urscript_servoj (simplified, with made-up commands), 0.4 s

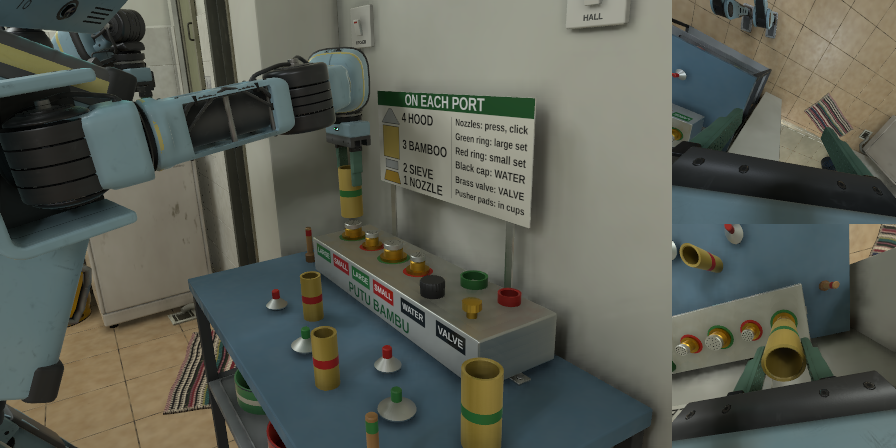R joints 120 7 -92 48 -85 93 -124, 642 -84 216, 0 0 -100, 25 97 0, 47. L joints 141 66 -85 124 -65 107 -117, 362 300 347, 0 1 -100, 0 100 1, 110. Torso joints 424. Base. Camera -90 -898 463, 61 73 -30, 75 -66 -7
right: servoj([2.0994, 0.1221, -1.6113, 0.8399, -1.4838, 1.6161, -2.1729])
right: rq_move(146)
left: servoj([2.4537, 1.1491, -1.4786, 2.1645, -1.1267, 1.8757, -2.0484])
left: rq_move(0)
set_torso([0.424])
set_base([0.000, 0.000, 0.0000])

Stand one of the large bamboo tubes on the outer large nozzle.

right: servoj([2.0760, 0.1255, -1.6187, 0.8455, -1.4940, 1.5929, -2.1797])
right: rq_move(170)
set_base([0.000, 0.000, -0.0001])
